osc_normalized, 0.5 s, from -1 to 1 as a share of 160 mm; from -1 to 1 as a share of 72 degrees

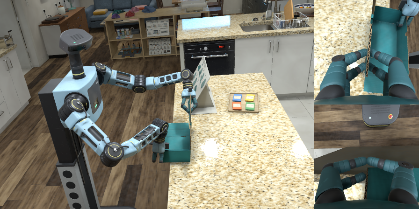R 428 -127 923, -14 -6 -99, 2 100 -7, 0, tips 19 -6 108, 19 7 108, -19 22 109, -19 -9 108. L 609 147 1071, 3 -64 -76, -99 -13 7, 0, tips 18 9 127, 19 -4 125, -19 -6 126, -19 6 126. Base. Camera 631 -1441 1969, -12 88 -46, 99 8 -10

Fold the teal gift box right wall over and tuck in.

[0.002, -0.026, -0.002, 0.000, 0.000, 0.000, 1.00, 0.000, 0.000, 0.000, 0.000, 0.000, 0.000, 0.000, 0.000, 0.000, 0.000, 0.000, 0.000, 0.000, 0.000, 0.000, 0.000, 0.000, 0.000, 1.00, 0.000, 0.000, 0.000, 0.000, 0.000, 0.000, 0.000, 0.000, 0.000, 0.000, 0.000, 0.000, 0.000, 0.000, 0.000]
